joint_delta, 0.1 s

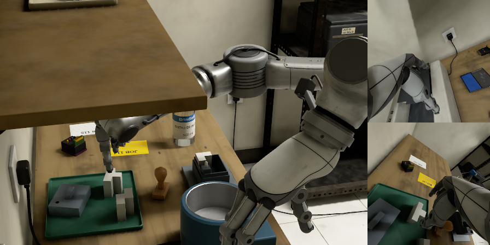R joints 65 65 -65 62 63 -110 131, 645 -649 99, -1 1 -100, -58 -82 0, 47, tips 11 7 134, 16 94 135, 7 47 80, -10 44 71. L joints 102 36 -63 78 -110 90 -118, 673 -26 318, 0 0 -100, -100 0 0, 104, tips 9 10 133, 25 -112 135, 6 -113 135, -11 -113 131. Torso joints 633. Base. Camera 1038 397 773, -44 -77 -47, -87 49 0

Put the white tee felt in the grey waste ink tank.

R497476494471488514506501t499500500i500501500m500500500r500500500 L500500500501501501501500 B500500500
